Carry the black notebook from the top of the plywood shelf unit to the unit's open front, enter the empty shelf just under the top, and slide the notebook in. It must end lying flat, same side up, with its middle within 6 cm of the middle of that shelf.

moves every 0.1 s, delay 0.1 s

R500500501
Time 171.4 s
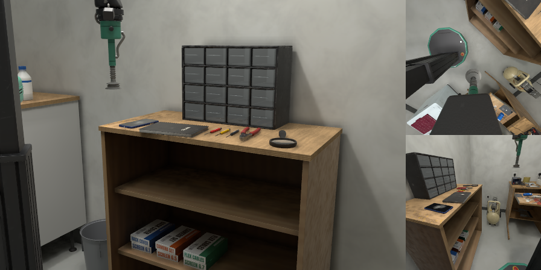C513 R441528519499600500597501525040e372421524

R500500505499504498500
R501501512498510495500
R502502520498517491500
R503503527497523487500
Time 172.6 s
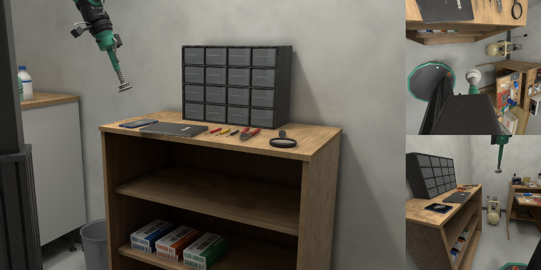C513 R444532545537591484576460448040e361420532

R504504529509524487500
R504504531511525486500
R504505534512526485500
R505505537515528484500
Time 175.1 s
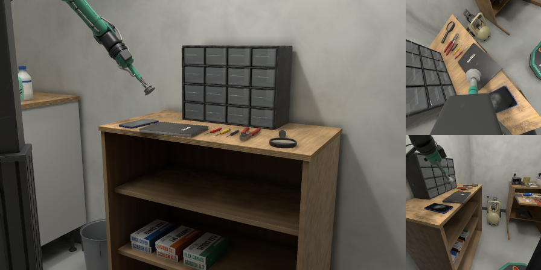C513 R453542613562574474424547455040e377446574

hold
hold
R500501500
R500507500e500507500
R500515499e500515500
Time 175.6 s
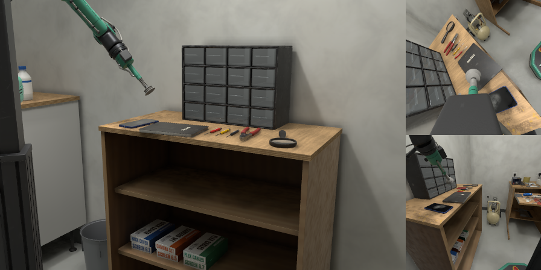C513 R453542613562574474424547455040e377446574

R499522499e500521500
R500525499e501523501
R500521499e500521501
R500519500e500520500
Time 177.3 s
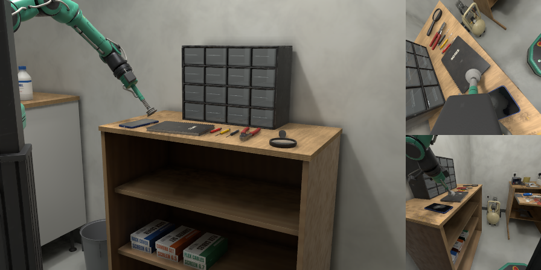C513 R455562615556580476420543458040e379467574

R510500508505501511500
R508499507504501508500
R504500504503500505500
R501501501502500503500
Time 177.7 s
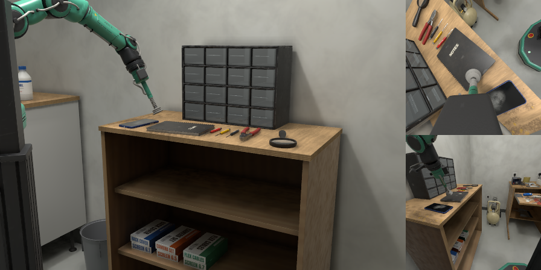C513 R460562618542589481413533462040e386468574

R500500499501500502500
R499501499501500501500
Re503495502
hold
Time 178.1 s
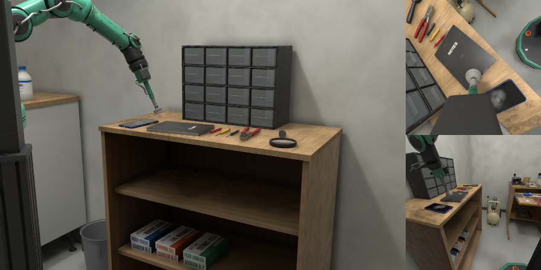C513 R460563619539591483412530463040e387468574

hold
Re502496503
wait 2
R501502499501500502460
R502506498502499504500
R504510496504498507500
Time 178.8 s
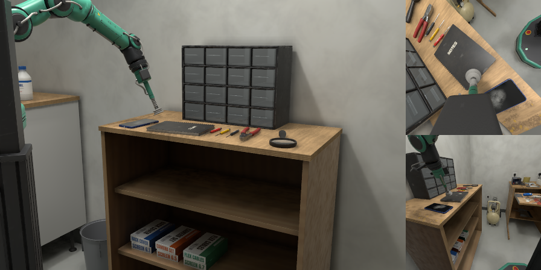C513 R460563619538591484412530463040e388468574

R506513496505498510500
R507516496505498510500
R506518497504498508500
R503515498502499505500
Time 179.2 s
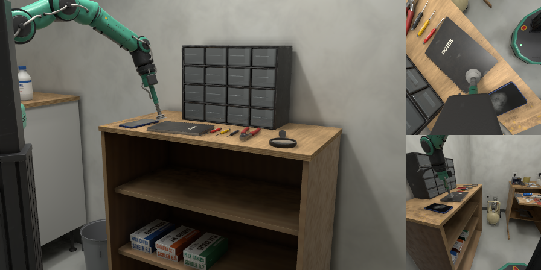C513 R463569617526596490410520462000e393471572

R500511499501500502500
R499506499
hold
hold
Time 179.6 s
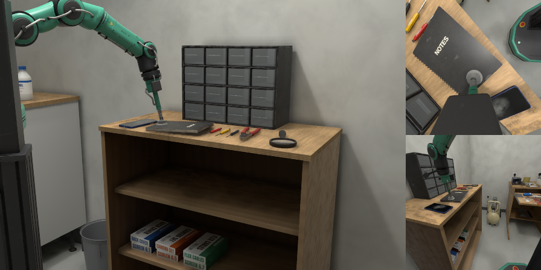C513 R464574617521597493409517462000e396474572

hold
hold
hold
R502501503
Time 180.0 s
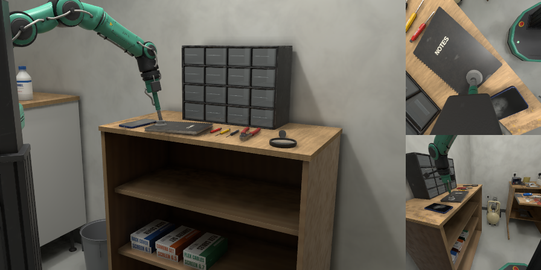C513 R463574616520598493409516462000e397475572

R503502504
R504502505
hold
hold
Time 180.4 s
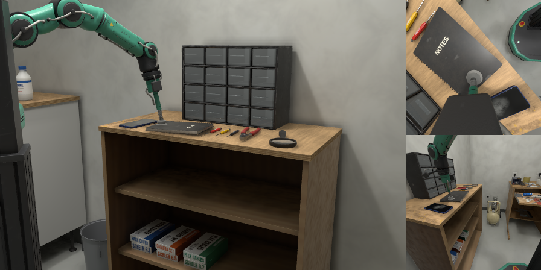C513 R464574617520598493409516462000e397476572

R500494499
R498486495
R495479484501498495500
R491478470503495493500
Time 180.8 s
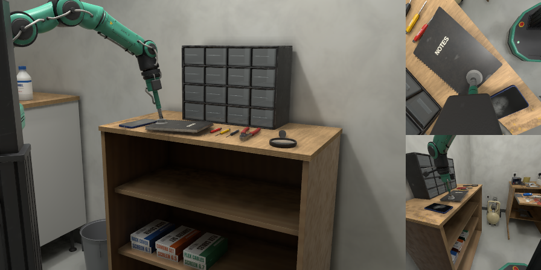C513 R463572616520598493409516462000e396474571

R488486460507494492500
R487497455509493492500
R488503458509493494500
R489504465509493496500
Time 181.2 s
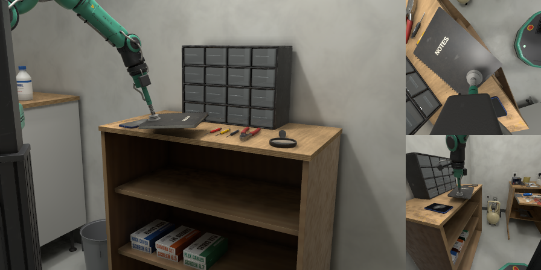C513 R458566599531595506416530456000e386456556

R491506469508494497500
R493506474506495497500
R494507477504495497500
R494507478503495497500
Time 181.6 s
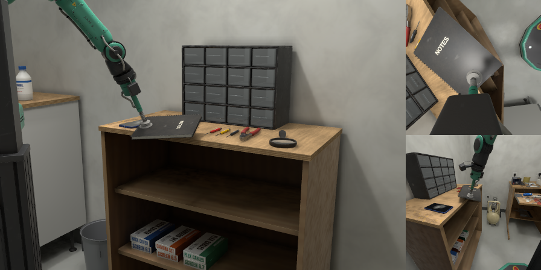C513 R453569584533592522421540453000e381450544

R494508478503495497500
R493510477503494496500
R491514475503493494500
R490515475502493493500e481515482
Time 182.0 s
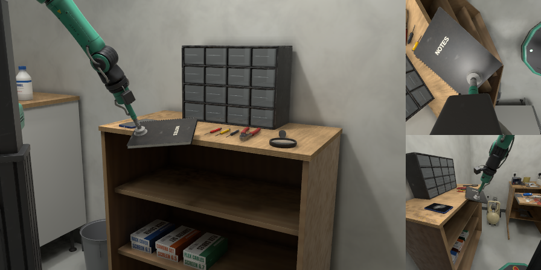C513 R450573574533589531427545449000e378452537

R491516476501494493500
R492517478499494492500e488512488
R493516480499494491500
R491518479498494491500
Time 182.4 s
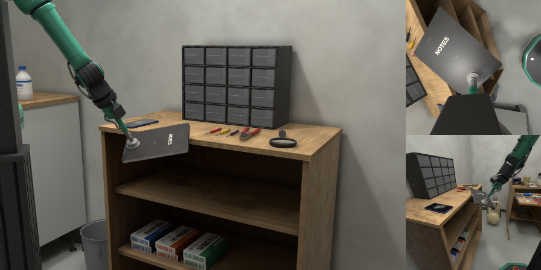C513 R445580563538585537437553443000e372459531

R492521477497494490500
R492525475496494489500
R494532475495492489500
R499539479493489489500e521529487
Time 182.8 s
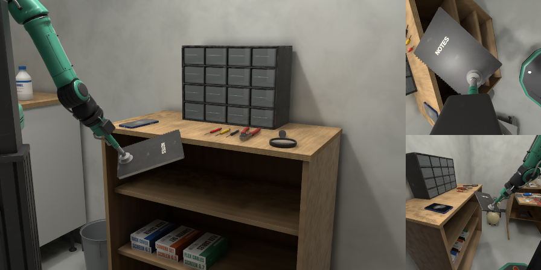C513 R441590552545580539450559436000e374464527

R506546487492487491500
R515548498491487496500
R521545509491487499500
R526540519491487501500
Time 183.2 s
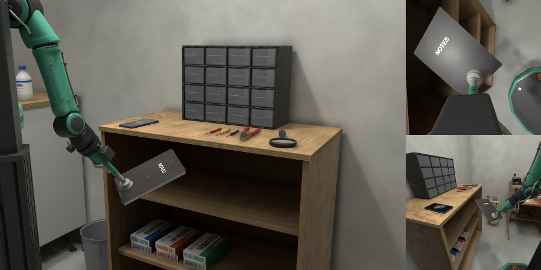C513 R443609547546580539470555422000e386480523

R531535525492486502500
R535529528492486502500
R537523530492486501500
R538516531492486501500e530519519
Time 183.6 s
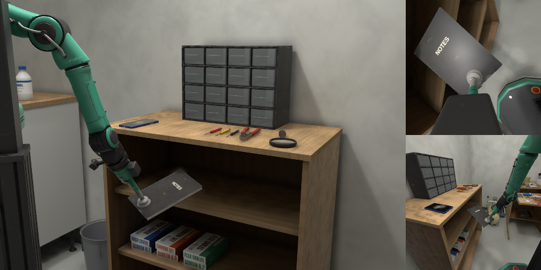C513 R455626556533587536485543411000e402494530

R537512530493487501500e526519519
R536509529494488500500e522519518
R535507527495489500500e518520516
R536506527495489500500
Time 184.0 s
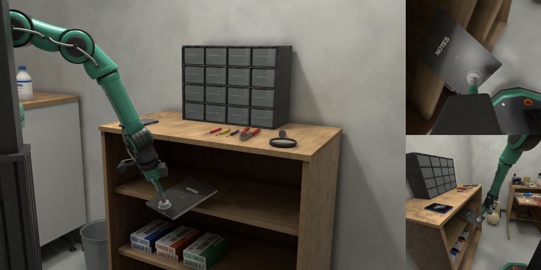C513 R469633567523592532501532405000e416502540

R534508528494489500500
R527510524495492500500
R517509516498497500500
R509506509500499499500
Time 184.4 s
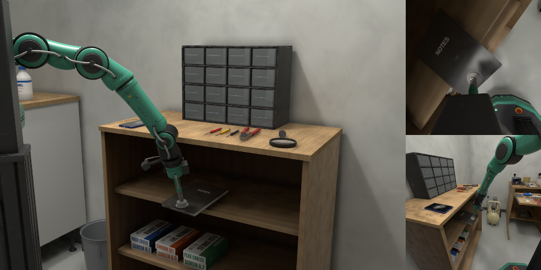C513 R483638579515596524517521404000e421514548

hold
hold
R502501501501500499530
R502502502501500500500
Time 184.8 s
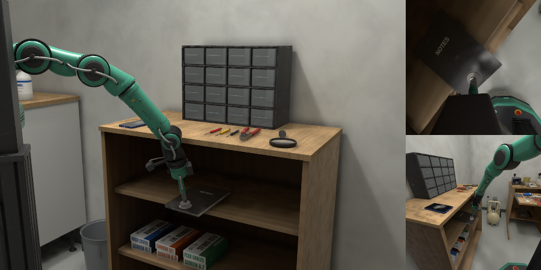C513 R485639581515596523518521404000e421518549

hold
R501501501501500500500
hold
R497498499502500499500
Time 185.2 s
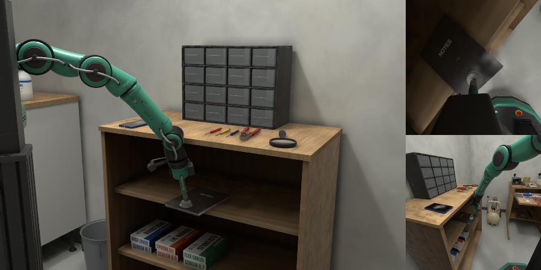C513 R486639582514596524518521404040e422518549

R496494498504500497500
R495490495508499495500
R493487492511499492500
R491488488512500491500
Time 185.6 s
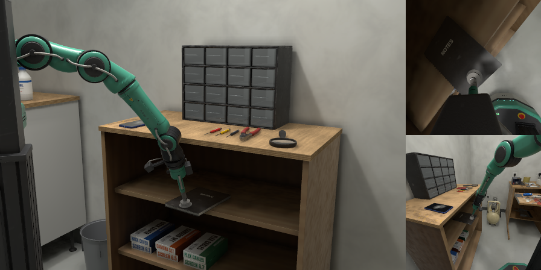C513 R485637581518593531520527406040e421513546

R489493485512500490500
R490499486512500490500
R492507491513500490500
R495511495512500491500
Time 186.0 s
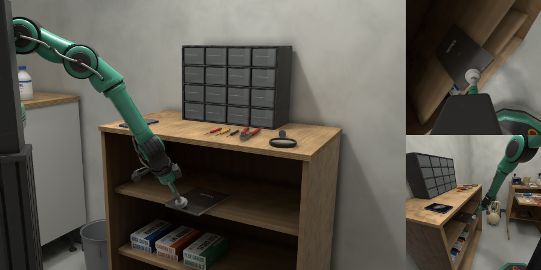C513 R481634574531583546524540412040e415511536

R497511498509500493500
R500507500505500496500
R499503501502500498500e491512497
R499500501501500499500e492507498
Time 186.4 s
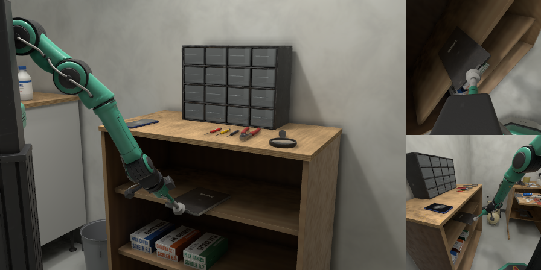C513 R480639573539573557528549418040e411521531

Re498502499
R500499500
R501500503
R503499508501500499500
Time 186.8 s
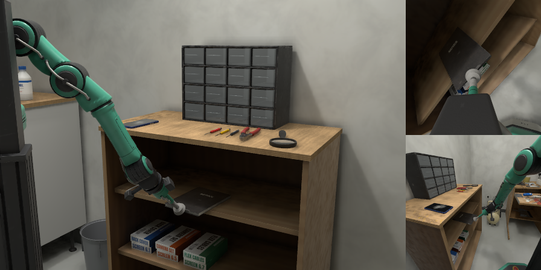C513 R480639573539572558529550418040e409523531

R506498513
R507498515502500499500
R509497516502500498500
R510498516502501498500
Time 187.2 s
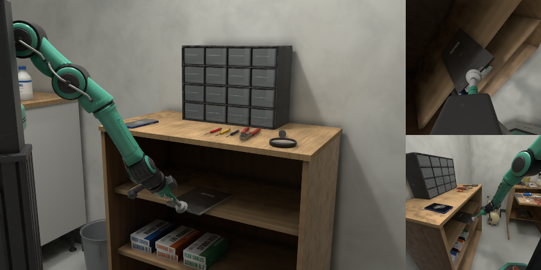C513 R483638578540570559529551419040e409525533

R511498517503501498500
R514497520
R516498523502500499500
R518498526
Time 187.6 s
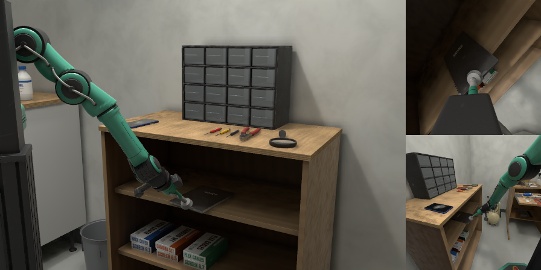C513 R488638585542567561530553421040e410529536

R517499527501500499500
R518498527501500498500
R517499526
R518499526501500499500
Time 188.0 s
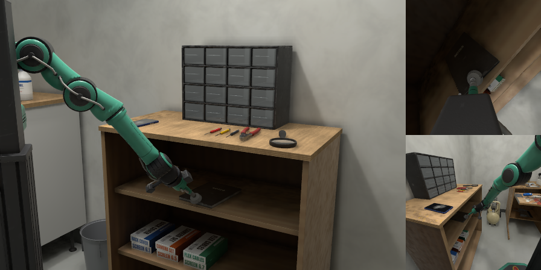C513 R496638596543566562531554422040e413535542

R517498525
R512499520
R509498513
R503499506
